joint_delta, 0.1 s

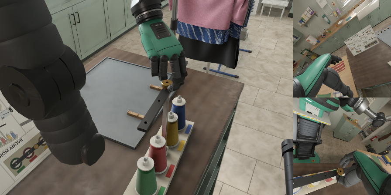R joints 86 7 -79 60 120 -93 -82, 436 70 286, -3 1 -100, -74 67 2, 31, tips 15 24 124, 24 70 126, 6 70 126, -10 40 66, -21 39 60. L joints 85 65 -20 79 66 -115 -2, 416 503 564, 0 1 -100, -100 0 0, 96, tips 15 12 123, 21 -106 124, 4 -106 125, -13 -107 122, -28 -104 102. Torso joints 415. Base. Camera 316 548 621, 27 -74 -62, -94 -34 -1

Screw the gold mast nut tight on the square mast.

R535412452364526394318501t500500500i500500500r500500500l500500500 L516492494493493492498500 T495
